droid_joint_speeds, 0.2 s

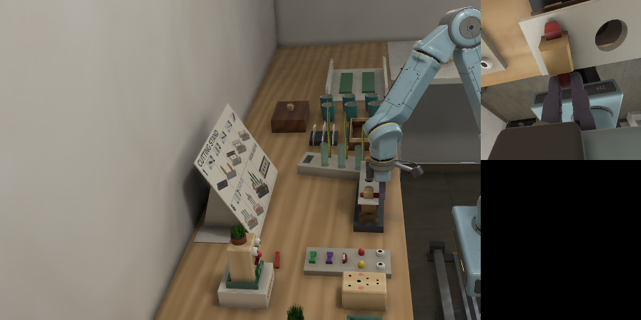R joints 43 20 59 133 -39 46 26, 393 43 113, 0 -1 -100, -3 -100 1, 11. Torso joints 496. Camera 439 1421 959, 22 -86 -46, -98 -19 -11

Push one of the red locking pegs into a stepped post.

[-0.10, 0.09, -0.09, -0.14, -0.08, 0.09, 0.00, 0.90, 0.000]
